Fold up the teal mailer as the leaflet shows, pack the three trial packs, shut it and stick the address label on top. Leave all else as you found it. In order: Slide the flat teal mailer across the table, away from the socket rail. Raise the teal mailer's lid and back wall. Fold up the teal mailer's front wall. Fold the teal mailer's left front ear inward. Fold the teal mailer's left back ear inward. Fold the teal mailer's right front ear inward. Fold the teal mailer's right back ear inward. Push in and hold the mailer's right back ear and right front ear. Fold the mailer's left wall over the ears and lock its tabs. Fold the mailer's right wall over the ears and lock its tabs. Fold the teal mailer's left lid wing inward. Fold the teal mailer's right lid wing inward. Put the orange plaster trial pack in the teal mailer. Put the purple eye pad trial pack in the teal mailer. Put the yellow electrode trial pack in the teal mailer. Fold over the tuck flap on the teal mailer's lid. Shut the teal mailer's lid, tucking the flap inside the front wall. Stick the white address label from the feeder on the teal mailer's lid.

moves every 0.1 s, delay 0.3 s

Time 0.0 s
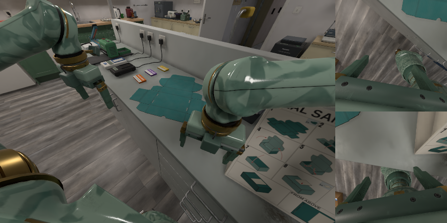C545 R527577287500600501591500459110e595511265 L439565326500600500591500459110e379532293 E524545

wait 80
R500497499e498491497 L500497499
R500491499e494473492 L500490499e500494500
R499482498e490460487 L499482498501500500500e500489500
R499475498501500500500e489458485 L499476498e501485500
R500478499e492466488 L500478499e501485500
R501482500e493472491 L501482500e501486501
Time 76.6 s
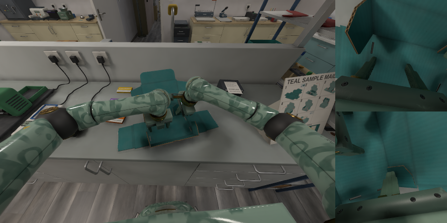C549 R513614350472593524474468591000e591573300 L491620328496599514596500527074e425565296 E495549

R520486490494500498500
R527486494494500499500
R530490501494499501500
R527495508495498504500
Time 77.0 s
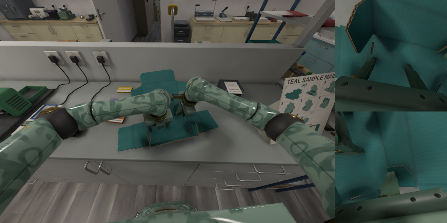C549 R515613349472593523475469592000e593572299 L491620328496599514596500527074e425565296 E495549

R522498511495498506500
R516492507493499500500
R510483501491500493536
R505477499490501489500
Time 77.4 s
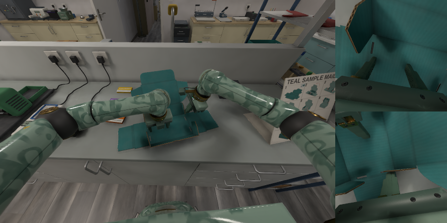C549 R526608349470594516474476593000e601568297 L491620328496599514596500527074e425565296 E495549

R502478499489501487540
R493485500489500487538
R485493502489500487540
R484500502490500488537
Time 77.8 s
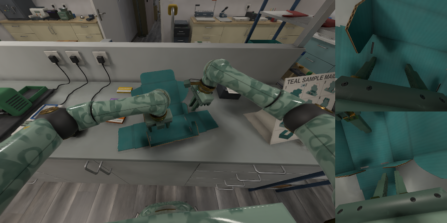C549 R531602350476597504472489595034e600561301 L491620328496599514596500527074e425565296 E495549

R488502501491500489500
R494502500494500493500
R498500501498500497500
hold
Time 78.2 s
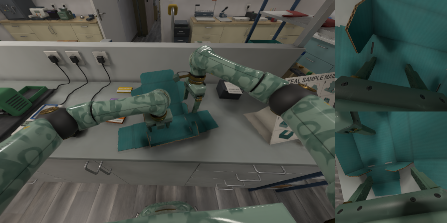C549 R527598349494599489472509596109e586552309 L491620328496599514596500527074e425564296 E495549

hold
R500501500
hold
hold
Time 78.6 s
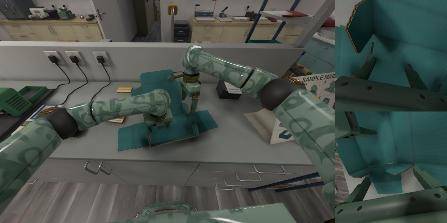C549 R525598349501599484473516595108e580550311 L491620328496599514596500527074e425565296 E495549

hold
hold
hold
hold
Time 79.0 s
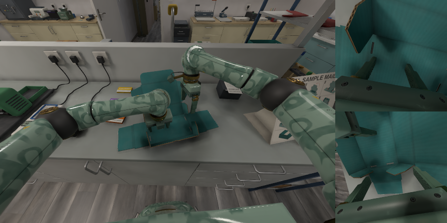C549 R525598349501599484473516595108e580550311 L491620328496599514596500527074e425565296 E495549

hold
hold
hold
hold
